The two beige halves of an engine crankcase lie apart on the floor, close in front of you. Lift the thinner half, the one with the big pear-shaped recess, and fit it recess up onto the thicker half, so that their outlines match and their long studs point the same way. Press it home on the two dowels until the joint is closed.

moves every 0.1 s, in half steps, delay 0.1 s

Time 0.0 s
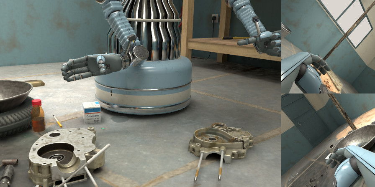C515 R452544484488523403401501513108t516523626i525655627m507655627r489656622l472656603e467476547 L588517464408510462464515592108t516477626i525345627m507345627r489344622l472344603e602474571

hold
E508494
E523482
E536471
E533473
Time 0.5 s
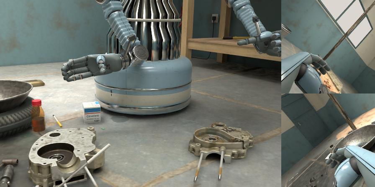C515 R452544484488523403401501513108t516523626i525655627m507655627r489656622l472656603e467476547 L588517464408510462464515592108t516477626i525345627m507345627r489344622l472344603e602474571

hold
hold
hold
hold
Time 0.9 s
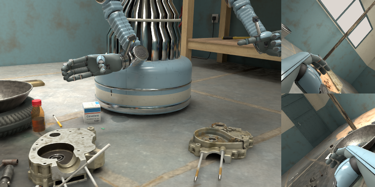C515 R452544484488523403401501513108t516523626i525655627m507655627r489656622l472656603e467476547 L588517464408510462464515592108t516477626i525345627m507345627r489344622l472344603e602474571

hold
hold
hold
R500502500 L500504500
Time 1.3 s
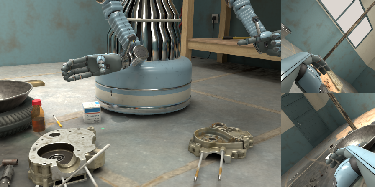C515 R452544484488523403401501513108t516523626i525655627m507655627r489656622l472656603e467476547 L588517464408510462464515592108t516477626i525345627m507345627r489344622l472344603e602474571

R499508502e500508500 L499510502e500510502
R499512502e500512500 L500512500e503514503
R501506498
hold
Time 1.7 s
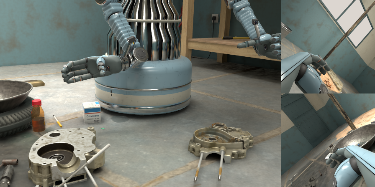C515 R452546484488523403401501513108t516523626i525655627m507655627r489656622l472656603e468477547 L588519464408510462464515592108t516477626i525345627m507345627r489344622l472344603e603476571

L500496500
hold
hold
hold
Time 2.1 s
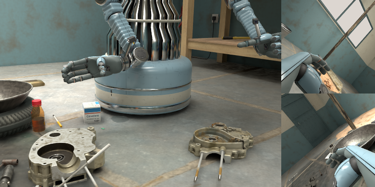C515 R452546483488523403401501513108t516523626i525655627m507655627r489656622l472656603e468477547 L588519464408510462464515592108t516477626i525345627m507345627r489344622l472344603e603476571

Rr500498501
Rr499479504l501490507
Ri501500500r500433491l504453517
Rr501420466l508418496
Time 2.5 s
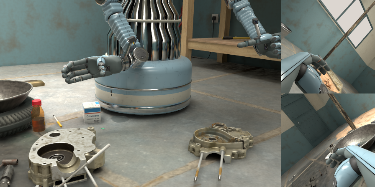C515 R452546483488523403401501513108t516523626i525655627m507655627r488641626l473649609e468477547 L588519464408510462464515592108t516477626i525345627m507345627r489344622l472344603e603476571

Rr501439449l507423460
Rr501473461l505457449
Rr501493485l500489465
Rr501499497l501498485
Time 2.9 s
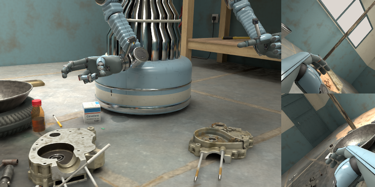C515 R453546483488523403401501513108t516522626i526655627m507655627r489564575l479561573e468477547 L588519464408510462464515592108t516477626i525345627m507345627r489344622l472344603e603476571

Rr501499497l501500494
Rr500499497
Rt500503501i500511495m500493501r500500498l501500498
Rt501508502m500489502r500500499l501500499
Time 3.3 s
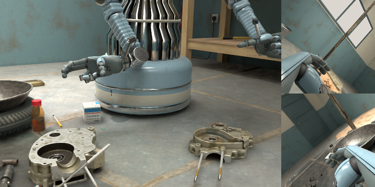C515 R452546483488523403401501513108t516523626i526656627m507655627r490563573l479561563e468477547 L588519464408510462464515592108t516477626i525345627m507345627r489344622l472344603e603476571

Ri500510495m501489502
Rt502514503i500507497m502489502
Rt502514502m501489501
Rt502514502m500489501
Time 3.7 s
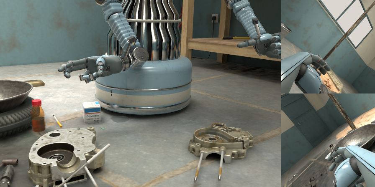C515 R452546483488523403401501513103t518535630i526669621m508640630r491563572l479561563e468477547 L588519464408510462464515592108t516477626i525345627m507345627r489344622l472344603e603476571

Rt502514501m500489500
Rt501514501m500489500
Rm500489499
Rt501507500m499489499
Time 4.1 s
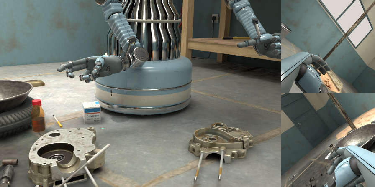C515 R452546483488523403401501513079t520553631i526671621m508626630r491563572l479561563e468477547 L588519464408510462464515592108t516477626i525345627m507345627r489344622l472344603e603476571

Rt501505500m499489499
Rt500502500m499489498
Rt500501500m500490498
R500500502t500501500m500491499
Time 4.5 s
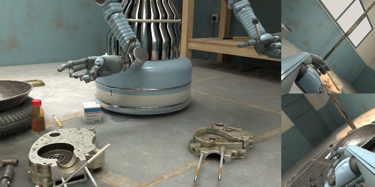C515 R452546483488523403401501513067t520558631i526671621m507611628r491563572l479561563e468477547 L588519464408510462464515592108t516477626i525345627m507345627r489344622l472344603e603476571

R511500501497508495500t500501500m500493500e504504493
R523500502493516489500t500499500e513508484
R542500502489524482500t500499500e528512481
R555502505486534477500t500499500e539514476
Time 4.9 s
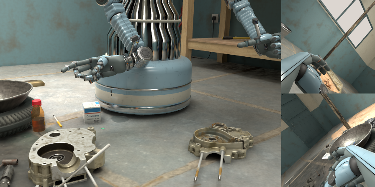C515 R456546484481521404402508521062t520558631i526671621m507603628r491563572l479561563e469478545 L588519464408510462464515592108t516477626i525345627m507345627r489344622l472344603e603476571

R567502504483540473500t500498500e543518467
R571500503483542471500e544516462
R575498502482544469500e547512466
R577498502482544469500t500499500e550510467
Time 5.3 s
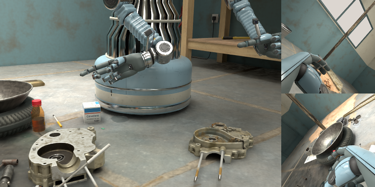C515 R469546485457515411417531546064t520556631i526671621m507603628r491563572l479561563e478481539 L588519464408510462464515592108t516477626i525345627m507345627r489344622l472344603e603476571

R577500502483542471500t500499500e550508469
R577498502483542471500e549504471
R579498501483542471500e545502474
R579500503483542471500t500499500e541502473
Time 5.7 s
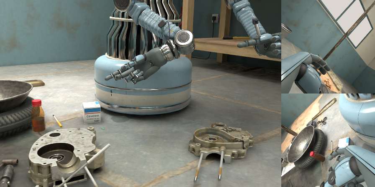C515 R485546487434517427445554563065t520555631i526671621m507603628r491563572l479561563e489483532 L588519464408510462464515592108t516477626i525345627m507345627r489344622l472344603e603476571

R577500502483542471500e535500477
R577498502482542469500e533498482
R577500502482542469500e524498482
R574502500483542471500e518498481
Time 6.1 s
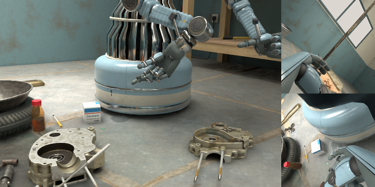C515 R502546488418526449481572567066t520555631i526671621m507603628r491563572l479561563e497483527 L588519464408510462464515592108t516477626i525345627m507345627r489344622l472344603e603476571

R572504499483542471500e513500484
R570504501483542471500e503500489
R568506502482544469500e496500493
R564508501482542469500e491500498
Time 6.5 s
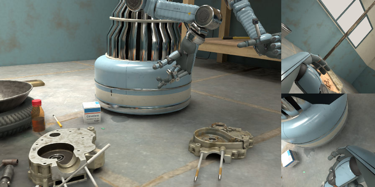C515 R518547490412539473518580557066t520555631i526671621m507603628r491563572l479561563e500483524 L588519464408510462464515592108t516477626i525345627m507345627r489344622l472344603e603476571

R562510499483542471500e486502501
R558512500483542471500e479504507
R554514501480542470500e472502511
R552516501480542470500e467502515
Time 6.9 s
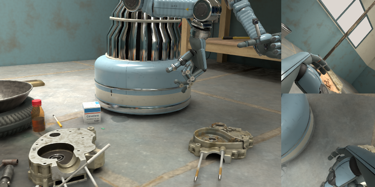C515 R533550491418556494552579534066t520555631i526671621m507603628r491563572l479561563e498483524 L588519464408510462464515592108t516477626i525345627m507345627r489344622l472344603e603476571

R548520501482542469500e463502517
R542524502482542469500e458502521
R537526501482542469500e454500524
R533530502480542470500e453498526
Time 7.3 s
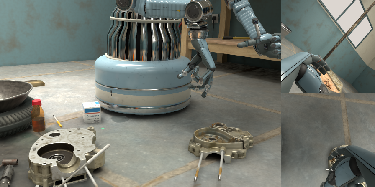C515 R544555492433574510574567503066t520555631i526671621m507603628r491563572l479561563e491483527 L588519464408510462464515592108t516477626i525345627m507345627r489344622l472344603e603476571

R527534501480542470500e453496528
R523536502483540471500e457494527
R520548505486532477500e469496510
R518558506489522482500e484500492
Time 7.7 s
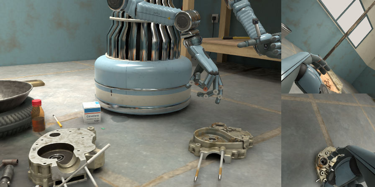C515 R552563492455588518582548471066t520555631i526671621m507603628r491563572l479561563e483483532 L588519464408510462464515592108t516477626i525345627m507345627r489344622l472344603e603476571

R509552504493512489500e490502478
R502538501e495502470
R500524500e496500476
R498512500e496500483
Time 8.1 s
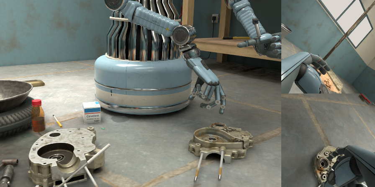C515 R555573493462591518582542462066t520555631i526671621m507603628r491563572l479561563e481483528 L588519464408510462464515592108t516477626i525345627m507345627r489344622l472344603e603476571

hold
hold
R500500500
hold
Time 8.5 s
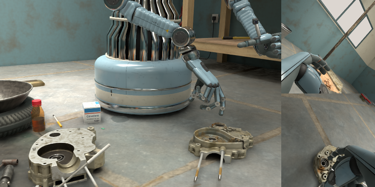C515 R555574493462591518583542462066t520555631i526671621m507603628r491563572l479561563e480483526 L588519464408510462464515592108t516477626i525345627m507345627r489344622l472344603e603476571

R500502500
R500516498e502502483
R499532496e504502468
R497540497e510500465
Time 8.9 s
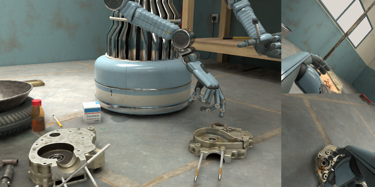C515 R554577493462591517583542463066t520555631i526671621m507603628r491563572l479561563e480483524 L588519464408510462464515592108t516477626i525345627m507345627r489344622l472344603e603476571

R495540497e513500468
R494534500500502500500e512500481
R489524499
R479512499500504502500
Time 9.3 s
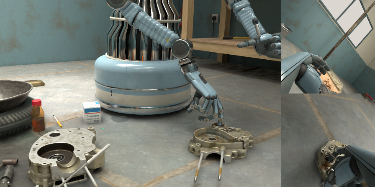C515 R553585492462591518582542462066t520555631i526671621m507603628r491563572l479561563e483483518 L588519464408510462464515592108t516477626i525345627m507345627r489344622l472344603e603476571

R465504500501506504500
R449500500503508505500i500499500
R433500502504510507500i497494503
R425498504502514508500i494491506
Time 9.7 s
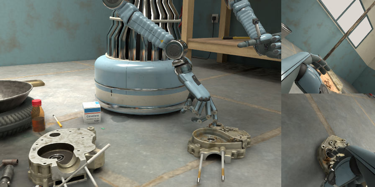C515 R546586493461590521580544459069t520555631i529676617m507603628r491563572l479561563e479483519 L589519464408510462464515592108t516477626i525345627m507345627r489344622l472344603e603476571

R421498505502516510500i492490506
R419498506504516509500i492490506
R419500506504518509500i493490506
R421500507504522509500i495489506
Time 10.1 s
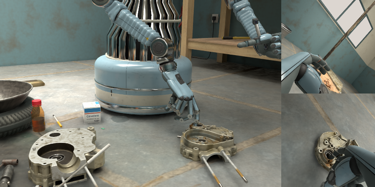C515 R531585494460587527573549452067t520554631i524673619m507603628r491563572l479561563e469481523 L588519464408510462464515592108t516477626i525345627m507345627r489344622l472344603e603476571

R421500507504524509500i498489506
R424500509504524509500i501489506
R428500510504524509500i503490506
R434500508504524507500i503490506
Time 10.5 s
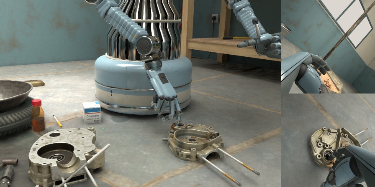C515 R517584496462585536563553443066t520554631i526671620m507603628r491563572l479561563e461478529 L588519464408510462464515592108t516477626i525345627m507345627r489344622l472344603e603476571

R438500509504524507500i501491506
R443502510504526507500i496492505
R447502511503526505500i492493504
R455504509501520506500i492493504
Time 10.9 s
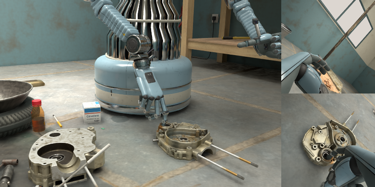C515 R506583497468584544551555434066t520554631i531670621m507603628r491563572l479561563e456476535 L588519464408510462464515592108t516477626i525345627m507345627r489344622l472344603e603476571

R465502507501516506500i492492504
R478498503501508506500i493493504
R490490500501502506500i493493503
R499478496501500504500i493496502
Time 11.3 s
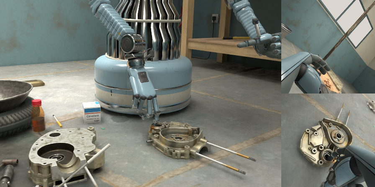C515 R502583498471583547546556431064t520554631i526668622m507603628r491563572l479561563e454474539 L588519464408510462464515592108t516477626i525345627m507345627r489344622l472344603e603476571

R503466495499498504500i494500499
R503460495499498502500i498506497
R505460497i503506497
R504466499i505503498 L498500500
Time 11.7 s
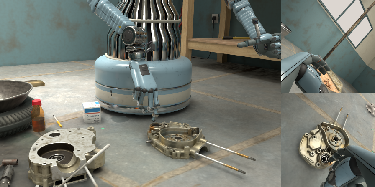C515 R502576498469583547546556431065t520554631i521669621m507603628r491563572l479561563e452473540 L588519464408510462464515592108t516477626i525345627m507345627r489344622l472344603e603476571

R502476500i504500500 L500500500
R500488500
Ri501500500
hold
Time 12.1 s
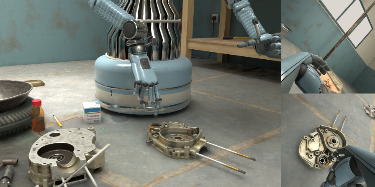C515 R503571497469583547546556431066t520554631i525670620m507603628r491563572l479561563e450471542 L588519464408510462464515592108t516477626i525345627m507345627r489344622l472344603e603476571

hold
Re486496479
R500500500e469492450
Re462488431
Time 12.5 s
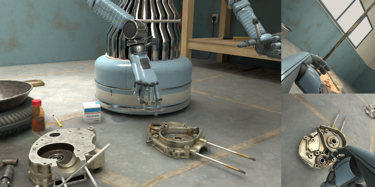C515 R503571497469583547546556431066t520554631i526670620m507603628r491563572l479561563e449471540 L588519464408510462464515592108t516477626i525345627m507345627r489344622l472344603e603476571

Re466486422
R502498500e473484418
Re482484418
Re488484418
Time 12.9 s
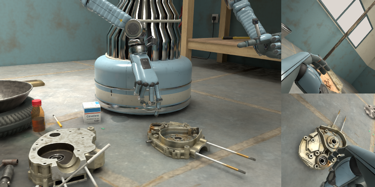C515 R503571497468583546546556431066t520554631i526670620m507603628r491563572l479561563e442468524 L588519464408510462464515592108t516477626i525345627m507345627r489344622l472344603e603476571

Re494482419
Re501482421 L500500502
R502498500t497488498i500479507m500501499e507484430
R507498496498502499500t496490497i500473507m500501500e507494463
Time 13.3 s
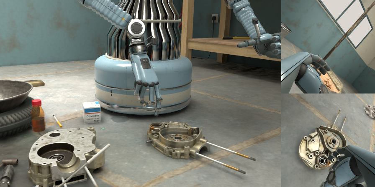C515 R503571497468583546546556431066t520554631i526670621m507603628r491563572l479561563e440465506 L588519464408510462464515592108t516477626i525345627m507345627r489344622l472344603e603476571

R514494490493508498500m500501500e506504499 L500498500
R525492484487514497500i500486501
R533490475481520497500t500511500i500487501
R538490472478524495500t500512500i500488500
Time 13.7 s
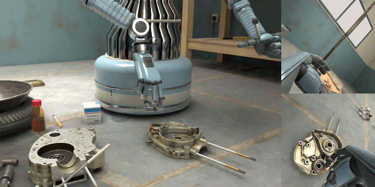C515 R507570494474587542541550423061t516545628i526640627m507604627r491563572l479561563e442465504 L588519464408510462464515592108t516477626i525345627m507345627r489344622l472344603e603476571

R544490469478524495500t500512500i500488500
R547494466476524496500t500511499i500488500
R548498468474524496500t500511499i500488500e549534533
R544504470476524496500t500510499i500488500
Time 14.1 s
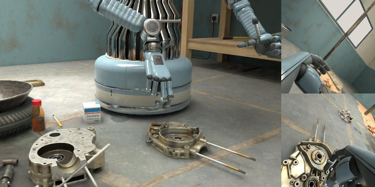C515 R517569487484594531527534410037t516560627i526624627m507604627r491563572l479561563e449472513 L588519464408510462464515592108t516477626i525345627m507345627r489344622l472344603e603476571

R542512471476526496500t500509500i500488500
R537520474476526496500t500508499i500488500
R532528480476524496500t500506499i500489500
R525536485478522495500i500495500
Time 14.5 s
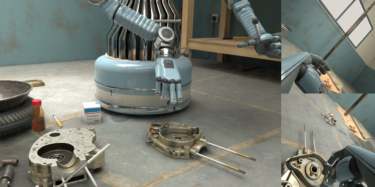C515 R527573480492598516509517402018t516572627i526608627m507604627r491563572l479561563e462479520 L588519464408510462464515592108t516477626i525345627m507345627r489344622l472344603e603476571

R520540489481520497500i500497500
R511538495487512499500
R506532499t500499500i500499500
R502520500
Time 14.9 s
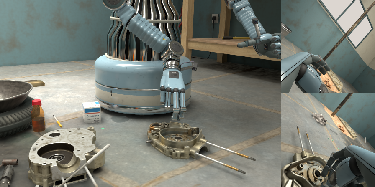C515 R531581477495600505498505400012t516575626i526604627m507604627r491563572l479561563e478483523 L588519464408510462464515592108t516477626i525345627m507345627r489344622l472344603e603476571

R500508500
R498502500
hold
hold
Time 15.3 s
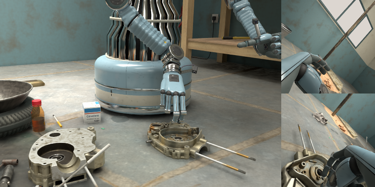C515 R531583477495600505498505400013t516574627i526604627m507604627r491563572l479561563e480483522 L588519464408510462464515592108t516477626i525345627m507345627r489344622l472344603e603476571

R498510499
R496522499
R498528500
R500530500501500498500
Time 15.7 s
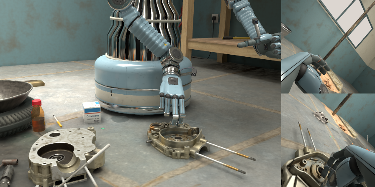C515 R530586477495600505498505400013t516574627i526604627m507604627r491563572l479561563e482483522 L588519464408510462464515592108t516477626i525345627m507345627r489344622l472344603e603476571

R500528500
R500524500
R500520502
R500516500
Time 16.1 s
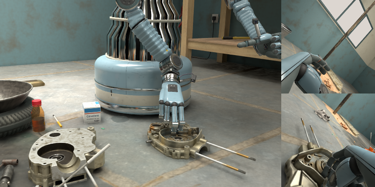C515 R530592477496600505498505400013t516574627i526604627m507604627r491563572l479561563e489483520 L588519464408510462464515592108t516477626i525345627m507345627r489344622l472344603e603476571

R502510500
hold
hold
Rt500503500i500496501m500495500
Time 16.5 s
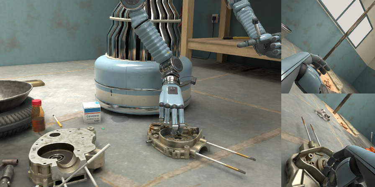C515 R530594476496600505498505400012t516574627i525603627m507604627r491563572l479561563e493483520 L588519464408510462464515592108t516477626i525345627m507345627r489344622l472344603e603476571

Rt500506500
Ri500496500m500495500
Rt500498500i500495500m500495500
Rt500492501i500495500m500495500
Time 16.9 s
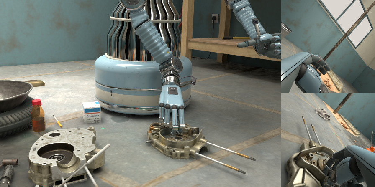C515 R530594477496600505498505400004t516578627i525599627m507598627r491563572l479561563e494483520 L588519464408510462464515592108t516477626i525345627m507345627r489344622l472344603e603476571

Ri500496500m500496500
Rt501509498i499499499m500498499r500500498l501500499
Rt501516495i499497498m499496497r500499496l501500496
Rt502521492i498494497m499493496
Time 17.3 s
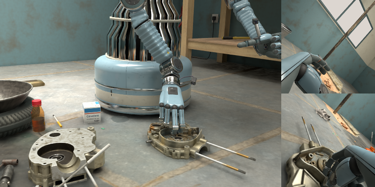C515 R530594476496600505498505400001t516578627i525595627m507594627r491563571l480561562e494483519 L588519464408510462464515592108t516477626i525345627m507345627r489344622l472344603e603476571

Rt501513495i499495498m499494497r500500496l501500496
R500492500t501511496r500500496l501500497
R500482498t501513495i499494498m500492497r500500496l501500497
R499470496498500500500t502514494i498492497m500491496r499500496l500500497
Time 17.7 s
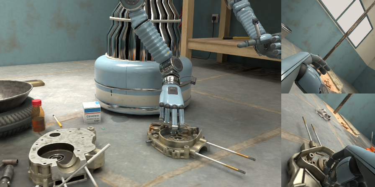C515 R530594477496600506498506400000t516580626i525596627m506596627r491562566l480561557e493483520 L588519464408510462464515592108t516477626i525345627m507345627r489344622l472344603e603476571

R499458494494500501500t502515494r499500496l500500497
R496446491492500500500t502515494i498491497m499490496r499500496l500500497
R489426482489500499500r500500497l500501497e433498504
R479418472485502500500r500501497e430494499
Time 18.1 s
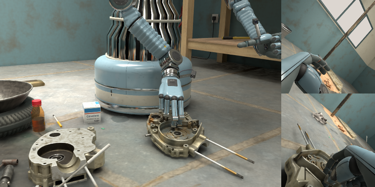C515 R529585475495600501498501400000t516581626i525596627m507596627r491561561l479561553e484483522 L588519464408510462464515592108t516477626i525345627m507345627r489344622l472344603e603476571

R466422463484502500500
R452434454485504500500
R440444451485506500500r499502499l501500499
R433458455487506499500
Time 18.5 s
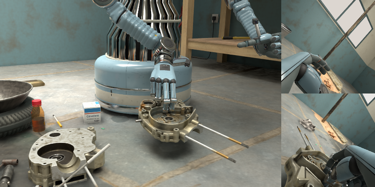C515 R520570466495599491495491401000t516582626i525596627m507595627r491562559l478562552e468481521 L588519464408510462464515592108t516477626i525345627m507345627r489344622l472344603e603476571

R430474460492506500500
R436484466494506500500r500502499l500500499e466486486
R448488474496506499500e474488486
R463490483496504501500e482492492
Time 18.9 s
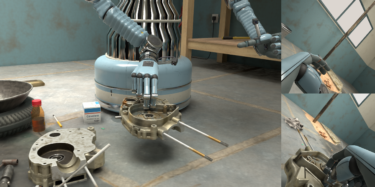C515 R506566457495599486491485402000t516581626i525596628m507595627r490564558l478562551e458477519 L588519464408510462464515592108t516477626i525345627m507345627r489344622l472344603e603476571

R473490490498502500500
R486490495
hold
R502492500498502500500
